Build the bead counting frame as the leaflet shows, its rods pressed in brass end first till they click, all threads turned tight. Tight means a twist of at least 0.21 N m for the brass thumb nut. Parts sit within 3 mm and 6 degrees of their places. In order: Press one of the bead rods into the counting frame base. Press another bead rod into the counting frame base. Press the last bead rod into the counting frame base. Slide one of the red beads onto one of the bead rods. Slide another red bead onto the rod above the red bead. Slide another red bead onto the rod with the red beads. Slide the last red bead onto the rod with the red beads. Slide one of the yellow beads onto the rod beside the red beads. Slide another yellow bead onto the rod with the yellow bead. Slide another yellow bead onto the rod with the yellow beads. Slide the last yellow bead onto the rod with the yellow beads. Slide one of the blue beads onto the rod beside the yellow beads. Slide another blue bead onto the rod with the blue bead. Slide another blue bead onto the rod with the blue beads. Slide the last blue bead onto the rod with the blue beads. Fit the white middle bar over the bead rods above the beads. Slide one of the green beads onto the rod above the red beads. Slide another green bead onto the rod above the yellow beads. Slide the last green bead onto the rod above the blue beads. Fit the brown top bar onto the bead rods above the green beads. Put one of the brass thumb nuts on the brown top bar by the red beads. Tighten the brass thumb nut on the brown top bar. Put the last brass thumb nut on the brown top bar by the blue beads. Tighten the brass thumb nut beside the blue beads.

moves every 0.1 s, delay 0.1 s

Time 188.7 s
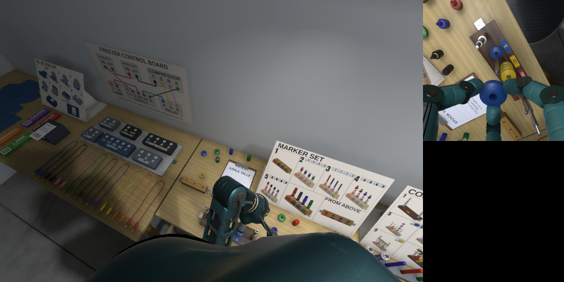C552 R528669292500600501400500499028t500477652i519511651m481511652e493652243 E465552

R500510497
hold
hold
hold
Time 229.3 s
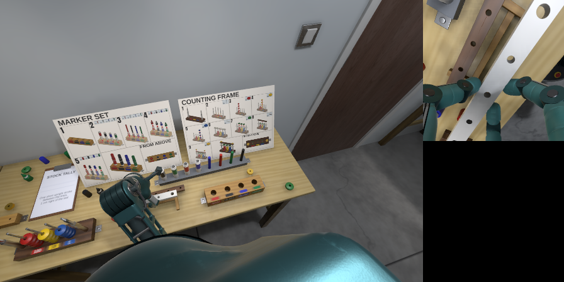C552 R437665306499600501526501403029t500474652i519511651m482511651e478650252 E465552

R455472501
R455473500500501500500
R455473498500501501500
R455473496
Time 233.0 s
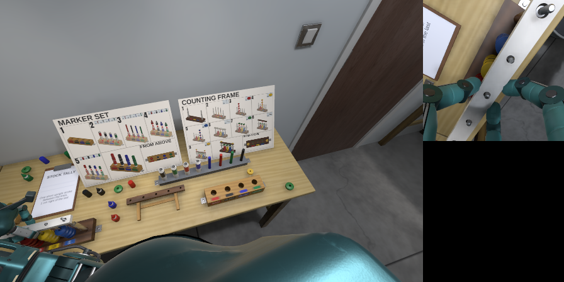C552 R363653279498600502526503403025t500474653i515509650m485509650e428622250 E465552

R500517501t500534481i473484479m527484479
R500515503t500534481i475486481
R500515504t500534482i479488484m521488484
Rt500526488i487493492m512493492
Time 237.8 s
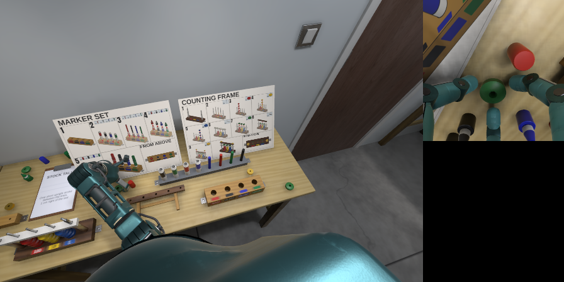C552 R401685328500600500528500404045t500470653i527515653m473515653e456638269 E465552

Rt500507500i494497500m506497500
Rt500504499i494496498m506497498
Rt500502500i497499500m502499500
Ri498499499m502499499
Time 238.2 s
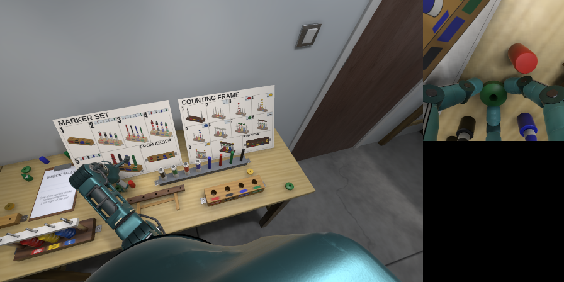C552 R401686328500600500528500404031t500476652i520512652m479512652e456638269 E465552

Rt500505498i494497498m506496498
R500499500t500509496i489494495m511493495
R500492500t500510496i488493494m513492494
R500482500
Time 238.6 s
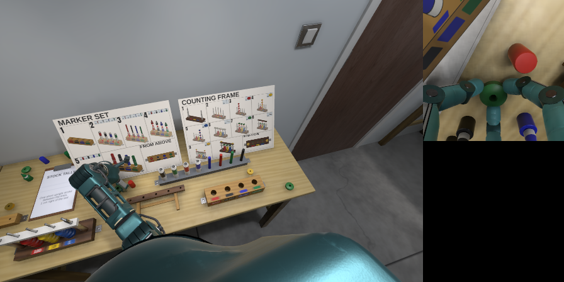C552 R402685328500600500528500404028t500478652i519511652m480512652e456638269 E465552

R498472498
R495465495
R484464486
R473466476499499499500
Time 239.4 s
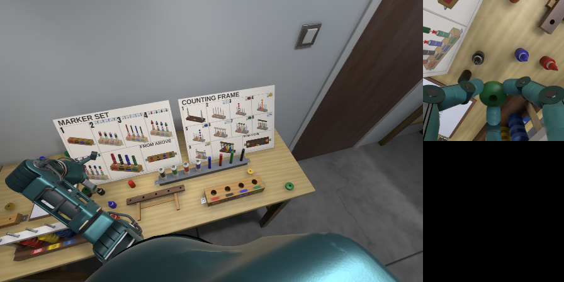C552 R382658313501600500528499404028t500478652i518511652m480512652e439628267 E465552

R463471471499499501500
R464471470
R463471469
R464473467
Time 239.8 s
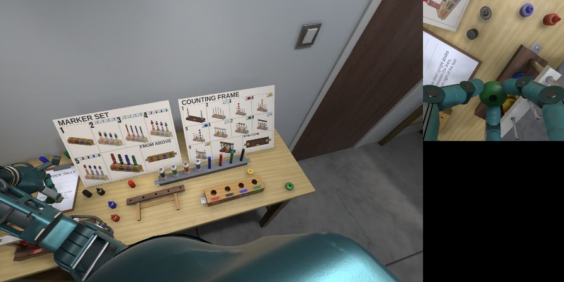C552 R368647301500600499529499404028t500478652i518511652m480512652e430620264 E465552

R467479463
R470485460
R475494460
R482502465501499500500
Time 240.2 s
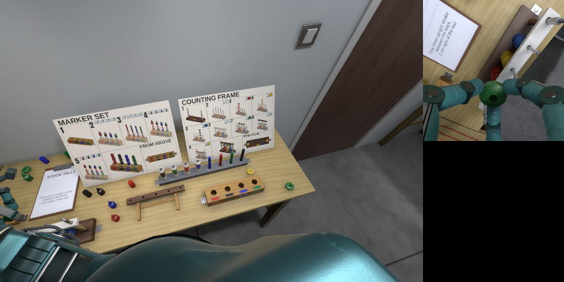C552 R354639285500600499529499404028t500478652i518511652m480512652e419608257 E465552

R491509478
R497511492500500501500
R500508499
Ri490494495m512492494
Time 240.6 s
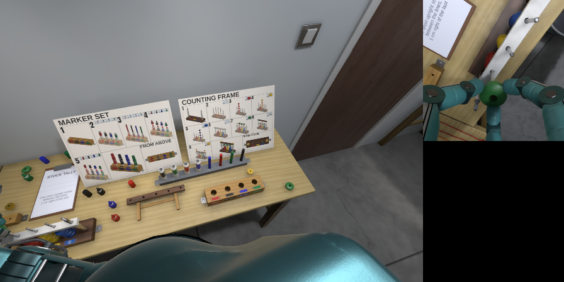C552 R351642277500600500530500405028t500478652i518511652m480512652e417606251 E465552

Rm512492494
R500500500m512492494
R500501500m512492494
R500505501m512492494
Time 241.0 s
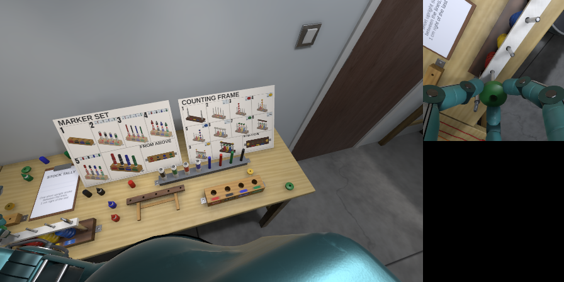C552 R350643277500600500530500405028t500478652i519511652m480511652e417607251 E465552

R500510501m511491494
R500515501m511491494
R500518500m511491494
R500521500m511491494
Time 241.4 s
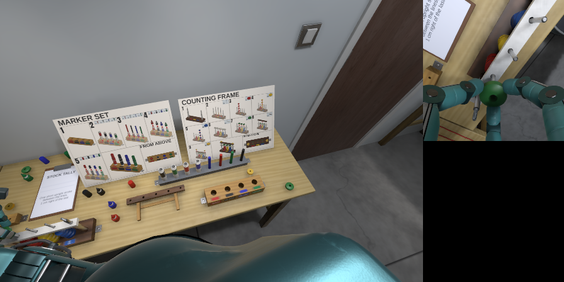C552 R350648277500600499530500405028t500478652i519511652m480511652e418608251 E465552

R500522500t500507497i492495497m509493496
R501518500t500502499i497498499m503498499
R500511500501500500500t500499500i501500500m499500500
R500505500t500499500m499501500
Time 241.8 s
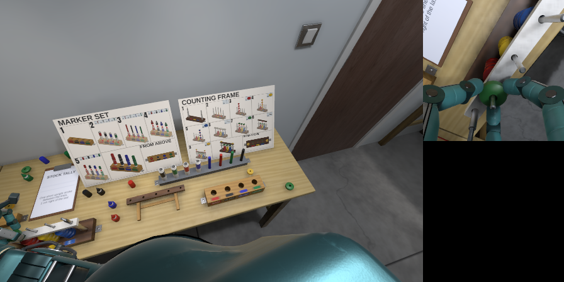C552 R350656277500600500530500405029t500477652i519511652m480512652e420611250 E465552

R500501500500500500500t500498500i502501500m499501500
Rt500498500i502501500m498501500
Rt500494500i506503500m495503500
hold
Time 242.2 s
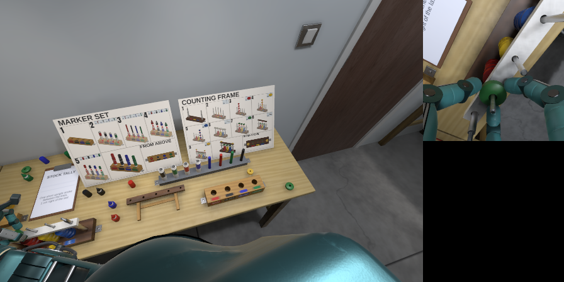C552 R350657277500600500530500405034t500474652i521512652m477513653e420611250 E465552

Rm497502500
Ri502501500
hold
R500498500
R500492500
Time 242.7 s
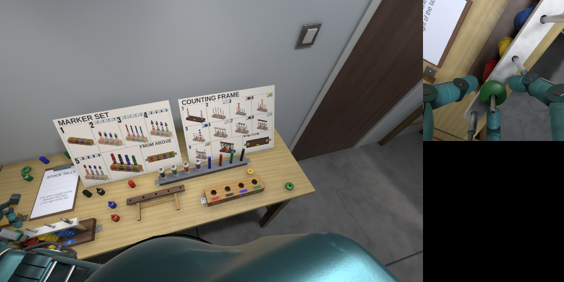C552 R350656277500600500530500405044t500470652i526515652m474515653e420611250 E465552

R500482500
R500466500i501500500
R501455501
R508457506500501500500
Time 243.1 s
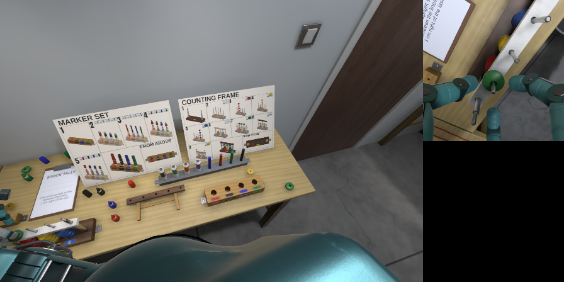C552 R350646278500600500530500405044t500470652i526515652m474515653e418609251 E465552

R517467513501503499500
R532482524501505499500
R546496533501507499500
R554507536501508499500
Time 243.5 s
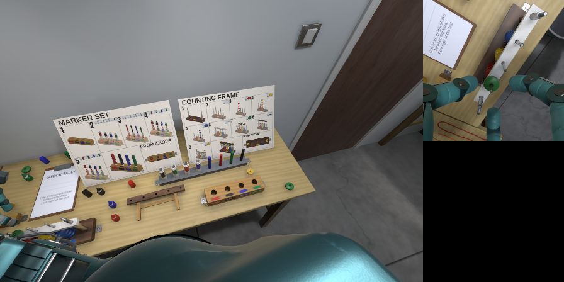C552 R361634285500600501525501403045t500470652i527515652m474515653e419609254 E465552

R557511534502509500500
R558514532502509500500
R559516531502508500500
R560517529502508500500
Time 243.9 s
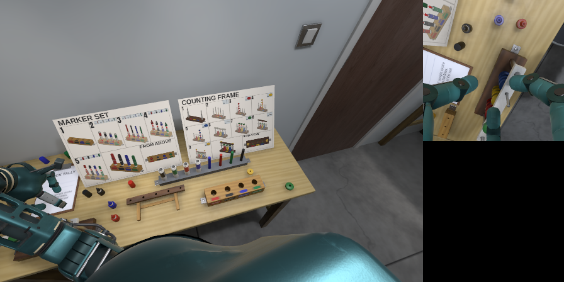C552 R385638299499600504512504401045t500470652i527515652m474515653e432623261 E465552

R560517527502509500500
R561517525502510499500
R562517522501510499500
R563516519500510500500
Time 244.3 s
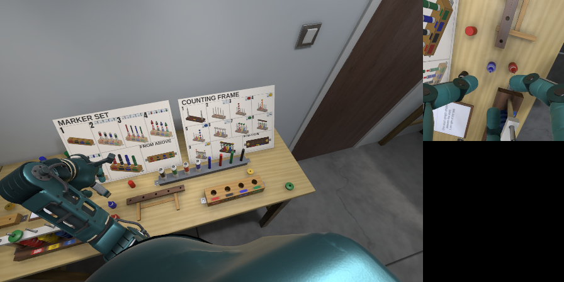C552 R411646311499600507498507400045t500470652i527515652m474515653e448635265 E465552

R563515517500510500500
R564513515500510499500
R564511513499511499500
R565509512499512499500
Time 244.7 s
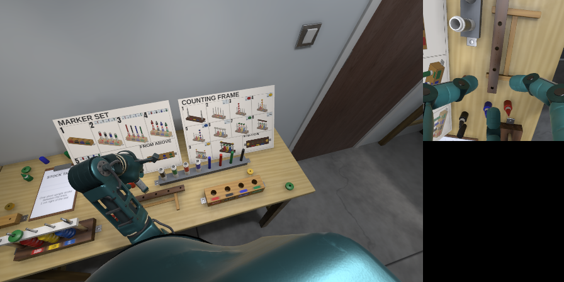C552 R439652318499600506483506402045t500470652i527515652m474515653e465644265 E465552

R565508511498512499500
R566507510498511499500
R566507510498511499500
R566506509499512499500
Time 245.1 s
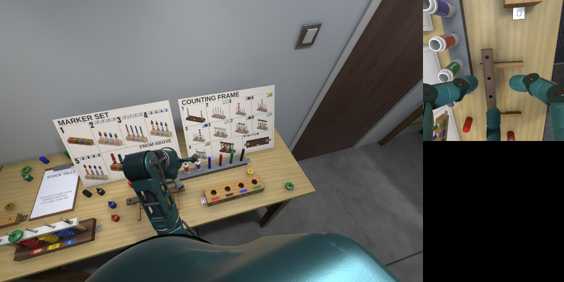C552 R471655323500600503464503407045t500470652i527515652m474515653e481648264 E465552

R566505509499512499500
R566505509499512499500
R566506508499512499500
R566506507499512499500
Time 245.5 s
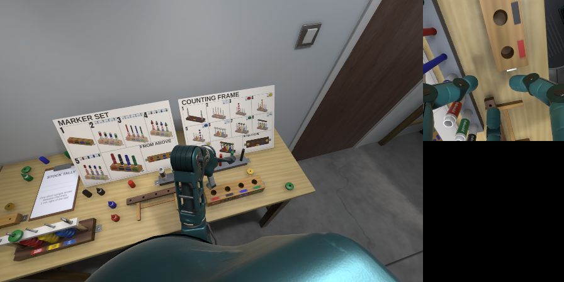C552 R496658326501600501450501414045t500470652i527515652m474515653e489648265 E465552

R566506507500511499500
R567507506500511499500
R567508505500511499500
R566507505500511499500
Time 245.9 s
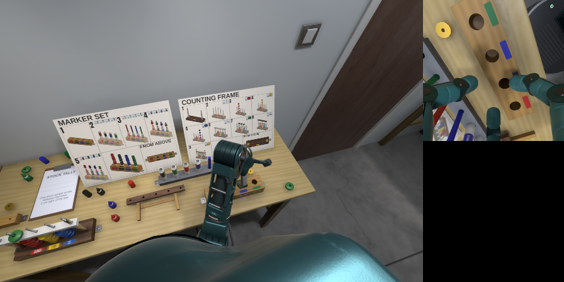C552 R529661328500600500434500425045t500470652i527515652m474515653e501647268 E465552

R566507505500511499500
R567506505500511499500
R567506505501511499500
R566506504501511499500
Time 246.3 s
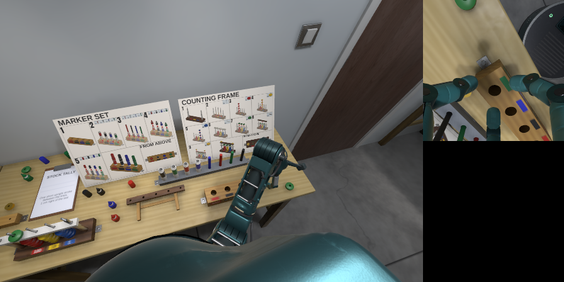C552 R554664329500600499424499435045t500470652i527515652m474515653e510644271 E465552

R562507503501510499500
R551512502501508499500
R538516502501506500500
R522516502
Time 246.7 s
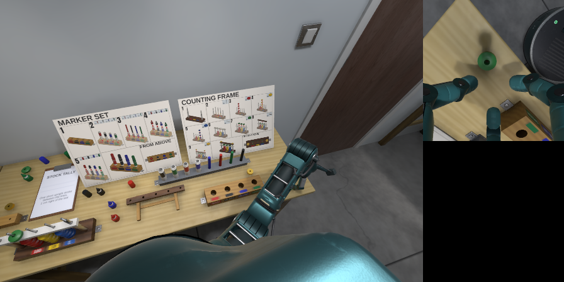C552 R580669330499600500415499447045t500470652i527515652m474515653e525637276 E465552

R508513501500501499500
R501507501
R499502502
hold
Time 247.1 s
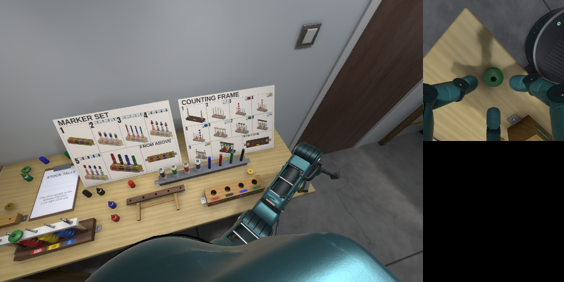C552 R583673330500600500415499448045t500470652i527515652m474515653e526636275 E465552

hold
R499508500
R499516500
R499523500
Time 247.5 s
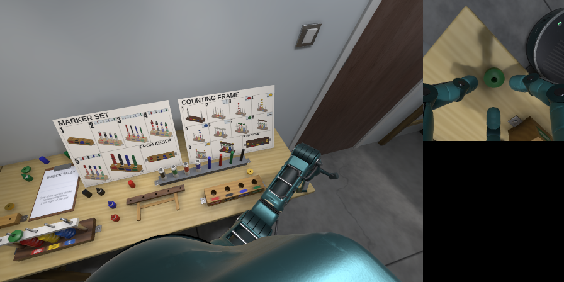C552 R582675330500600500415500448045t500470652i527515652m474515653e525637275 E465552

R499526500
R499522500
R500514500t500502500i498499500m503498500
R500506500t500508500i493496500m507496500
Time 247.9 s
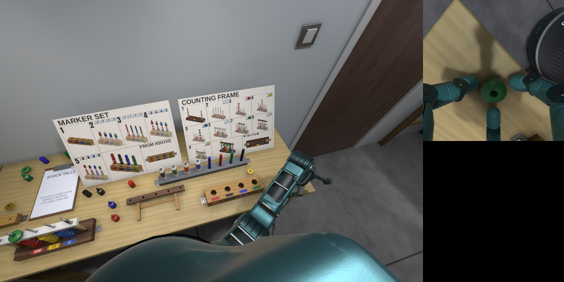C552 R582685330500600500415499448045t500470652i527515652m474515653e523638273 E465552

Rt500512500i490494500m510494500
R500500500t500502499i497498499m503498499
Rt500505498i493496497m508496497
Rt500508496i489493494m512493494
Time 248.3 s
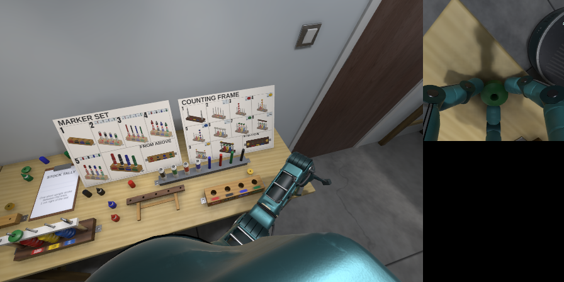C552 R582686330500600500415500448031t500476652i521512653m480512653e523638273 E465552

Rt500510497i488493495
R500498500
R500491500t500508497
R499482500
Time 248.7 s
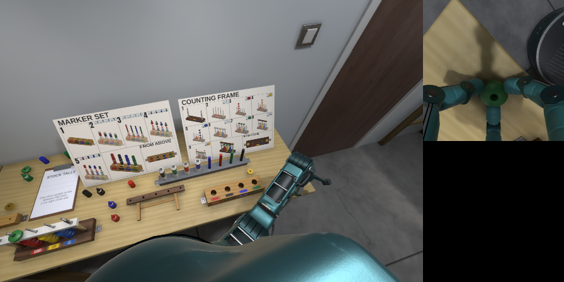C552 R582684330500600500415500448028t500478652i520511652m481511652e523638273 E465552

R494471500
R486464500500498500500
R467468500500494500500
R447478499499491500500
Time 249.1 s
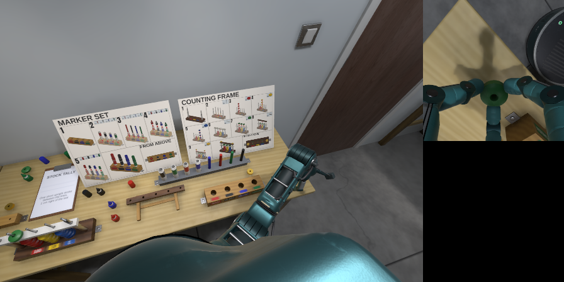C552 R575671330500600500417501444028t500478652i520511652m481511652e521639274 E465552

R435486497499489500500
R431490496499488500500
R431491495499488501500
R431491495499487501500
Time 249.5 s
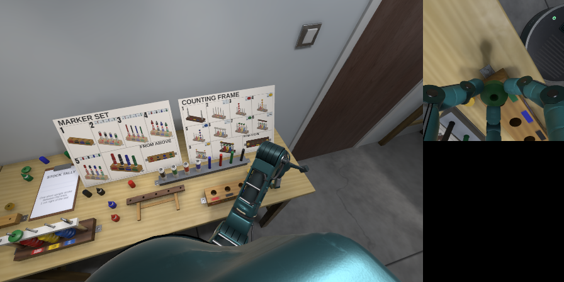C552 R551666329502600500426501433028t500478652i520511652m481511652e511644270 E465552

R431491496499487501500
R431490495500487501500
R431490495500487502500
R431490494500487502500
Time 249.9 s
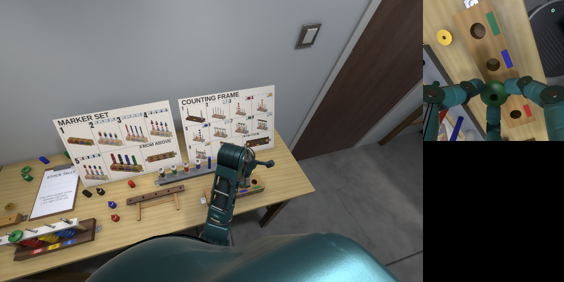C552 R517661327501600501442501418028t500478652i520511652m481511652e497648265 E465552

R431491493500487501500
R431492492500487501500
R431492491500487501500
R431492491501487501500
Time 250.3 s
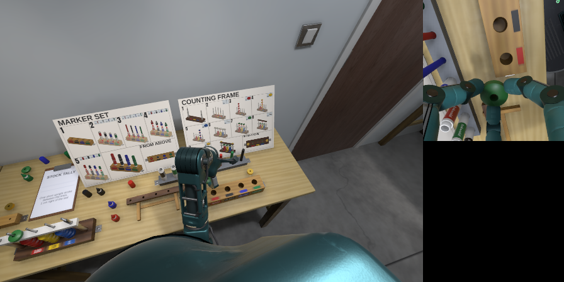C552 R488657324501600501459502409028t500478652i520511652m481511652e488649263 E465552

R431493491501487502500
R431493490501486502500
R432492490502486501500
R432491490502487501500
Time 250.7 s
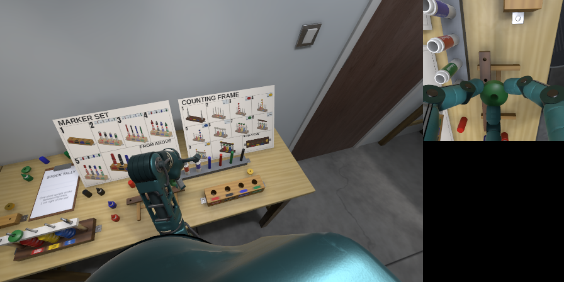C552 R462654320500600504476504403028t500478652i520511652m481511652e480648263 E465552

R432489489502487501500
R432488488501487501500
R433487486501487501500i490493495m511493494
R434486484500488501500i490493495m511493495
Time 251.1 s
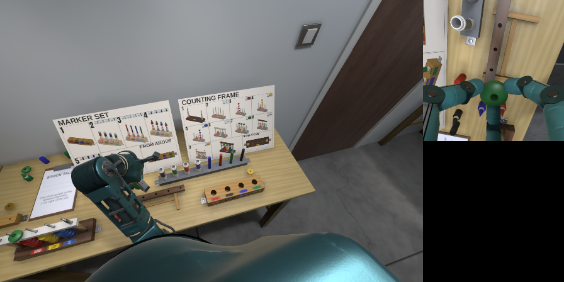C552 R433649315499600506495506400028t500478652i520511652m481511652e466644265 E465552

R435484481500488501500i490493495m511493495
R437483478499488500500i490492495m510493495
R438483475498489500500t500509496i490492495m510493495
R439483473498489500500i490492495m510493495
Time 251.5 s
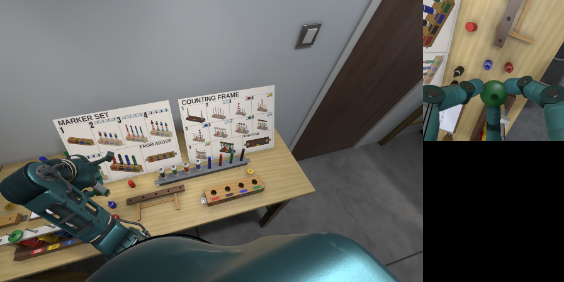C552 R402642305499600505515505401028t500478652i520511652m481511652e445633264 E465552

R440484470498489500500i490492495m510493495
R442486467498489500500i490492495m510493495
R444489465498489500500i490492495m510493495
R448494464498490500500i490492495m510493495
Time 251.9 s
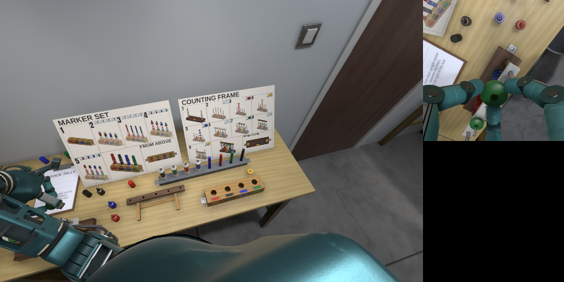C552 R379636293499600502529502404028t500478652i520511652m481511652e433625260 E465552

R458505469499492500500i490492495m510492495
R470515476499494500500i490492495m510492495
R484518487i490492495m510492495
R495515497i490492495m510492495
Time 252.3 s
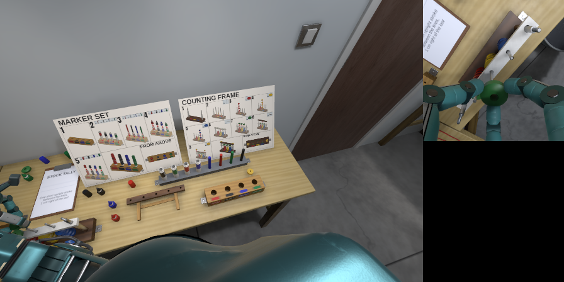C552 R363639281501600500539500408028t500478652i520511652m481511652e424617254 E465552

R501510501i490492495m510492495
Ri490492495m510492495
Ri490492495m510492495
Ri490492495m510492495
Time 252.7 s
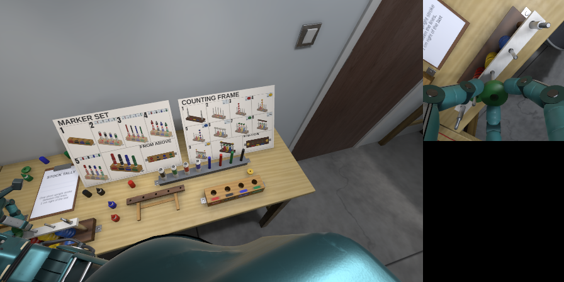C552 R362643281500600500539500408028t500478652i520511652m481511652e425618253 E465552

R500501500i490492495m510492495
R499505501i490492495m510492495
R499510501i490492495m510492495
R499515500i490492495m510492495
R499518500i490492495m510492495
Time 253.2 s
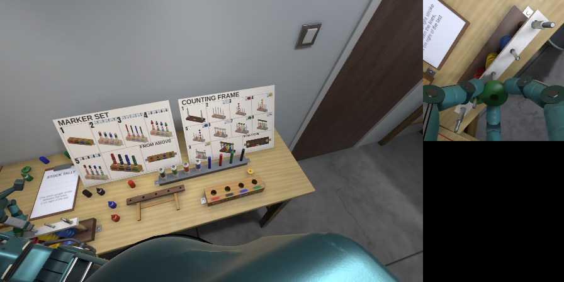C552 R362646281500600500539500408028t500478652i520511652m481511652e426620252 E465552

R500521500i490492495m510492495
R500522500t500506497i493494496m508494496
R500518500t500502499i497498499m503498499
R500511500t500499500i501500500m499500500
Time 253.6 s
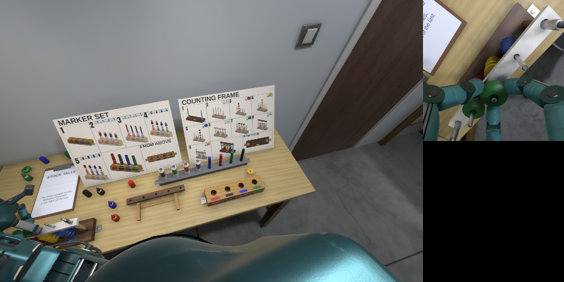C552 R362654281500600500539500408028t500478652i520512652m481511652e428622252 E465552

Rt500499500m499501500
Rt500498500i501501500m498501500
Rt500498500i502501500m498501500
R500500500t500495500i505503500m495503500
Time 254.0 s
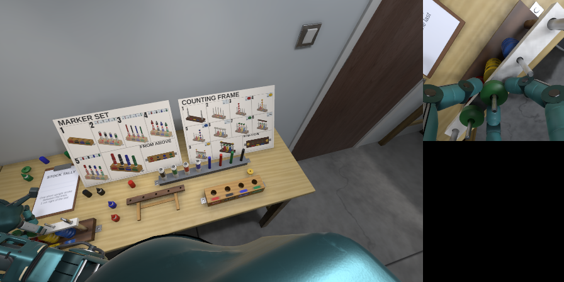C552 R362657281500600500539500408032t500476652i522512652m479512652e429623252 E465552

Rt500495500
Rm496502500
hold
hold
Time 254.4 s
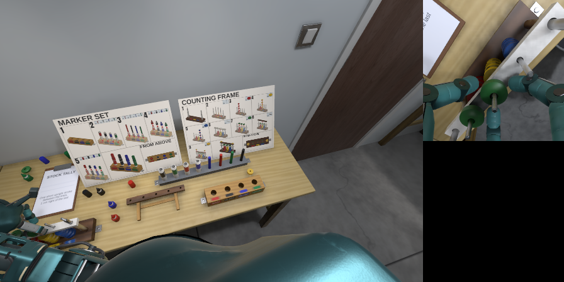C552 R362657281500600500539500408043t500470652i526515652m474515652e429623252 E465552

R500494500
R500487500
R500476500
R501468500
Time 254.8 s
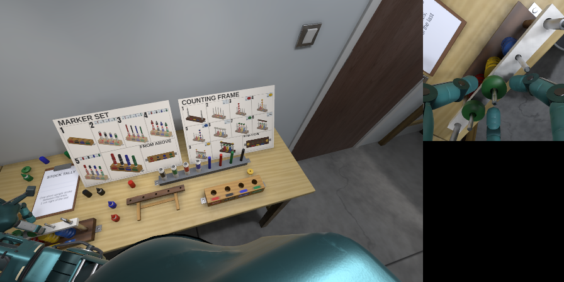C552 R362651281500600500539500408044t500470652i526515652m474515652e427621252 E465552

R500467500t500499500
R500472500
R500480500
R500488500
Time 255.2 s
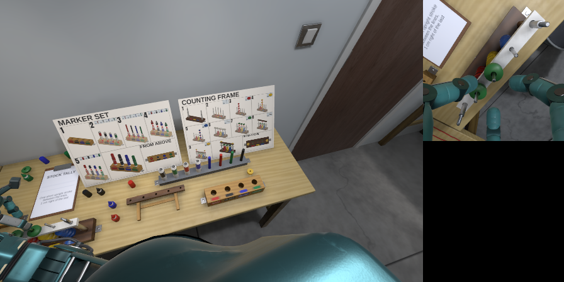C552 R362640281500600500539500408045t500469652i526515652m474515652e424617253 E465552

R500494500
hold
hold
hold
B500500502
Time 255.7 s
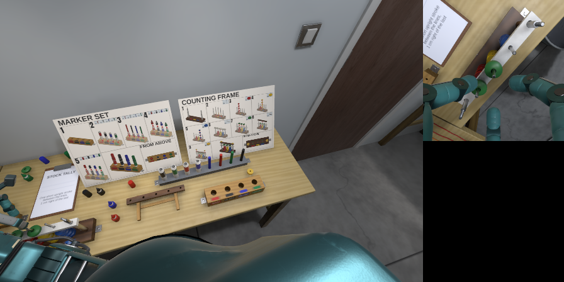C552 R362638281500600500539500408045t500469652i526515652m474515652e423616253 E465552

B500500508
B500500518
B500500529
R500500499500499500500 B500500538
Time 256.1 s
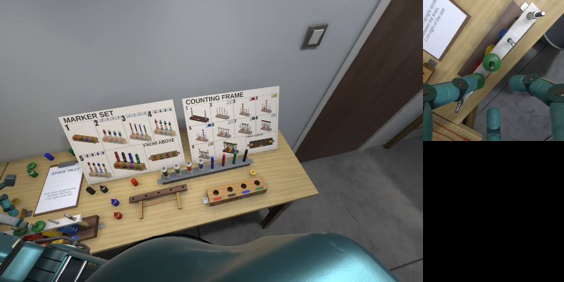C552 R362638281500600500539500408045t500469652i526515652m474515652e423616253 E465552

B500500545
R499500499 B500500553
B500500560
R500500499 B500500566
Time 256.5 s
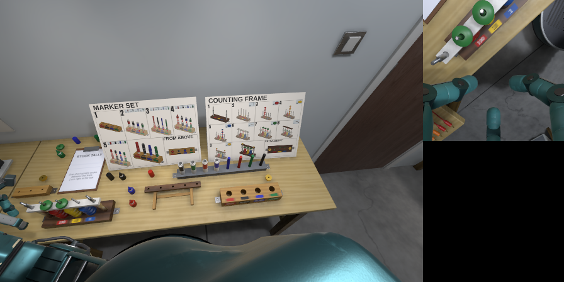C552 R362638280500600500540500408045t500469652i526515652m474515652e424616255 E465552

B500500571
R500500499 B500500576
B500500578
B500500580
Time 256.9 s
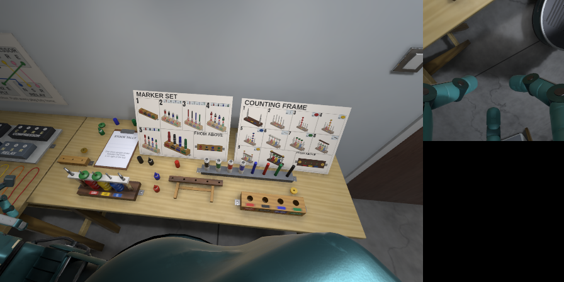C552 R362638280500600500540500408045t500469652i526515652m474515652e424616255 E465552

B500500581
B500500582
B500500581
B500500577
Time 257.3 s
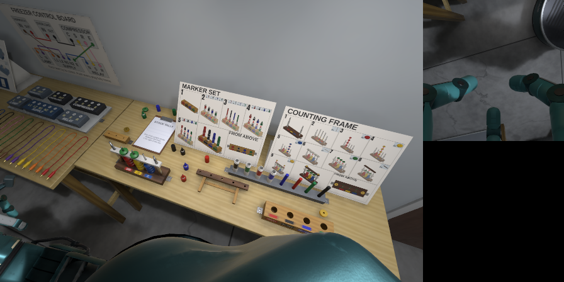C552 R362638280500600500540500408045t500469652i526515652m474515652e423616253 E465552

B500500574
B500500569
B500500563
B500500556
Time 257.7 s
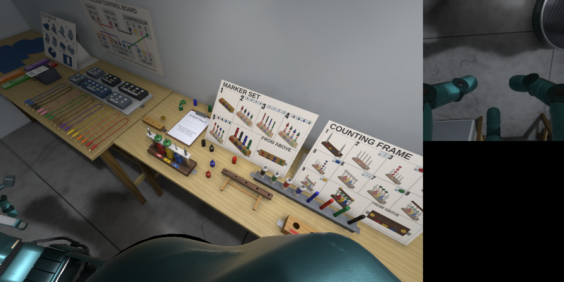C552 R362638280500600500540500408045t500469652i526515652m474515652e424616255 E465552

B500500549
R501500501 B500500541
B500500532
B500500523
